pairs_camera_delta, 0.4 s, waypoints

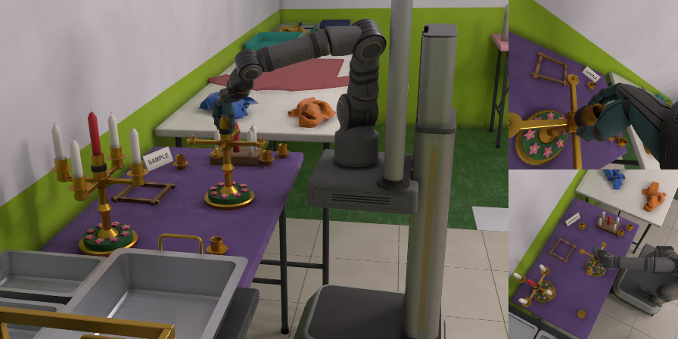R -80 -118 1745, 4 93 36, -59 -27 76, 38, tips 13 13 104, 20 64 105, 5 65 105. Camera 1460, -4 -93 -36

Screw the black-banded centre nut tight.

position x=+0 y=+2 z=+0 rotation rx=-1.8 ry=-49.1 rz=-19.1 grip=+7 thumb thumb_x=+0 thumb_y=-3 thumb_z=+0 index index_x=+0 index_y=+3 index_z=+0 middle middle_x=+0 middle_y=+4 middle_z=+0
